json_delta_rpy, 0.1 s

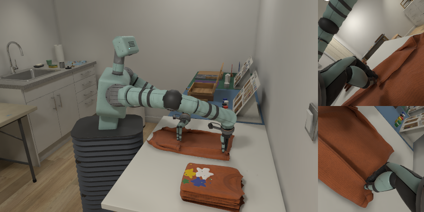R 602 -359 33, -16 -30 -94, 45 83 -34, 0, tips 13 34 105, 19 41 105, 5 41 106. L 394 -220 41, -17 -42 -89, 34 82 -45, 0, tips 11 -36 103, 19 -41 105, 3 -41 105. Base. Camera 197 -1399 690, 7 93 -35, 100 -9 -3

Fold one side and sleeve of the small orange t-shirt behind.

{"left": {"position": {"x": -1.8, "y": 1.0, "z": 0.3}, "rotation": {"roll": -0.1, "pitch": 0.5, "yaw": 0.0}, "thumb": {"thumb_x": -0.3, "thumb_y": 2.1, "thumb_z": -0.2}, "index": {"index_x": 0.6, "index_y": -2.7, "index_z": -0.1}, "middle": {"middle_x": -0.8, "middle_y": -1.1, "middle_z": 0.0}}}
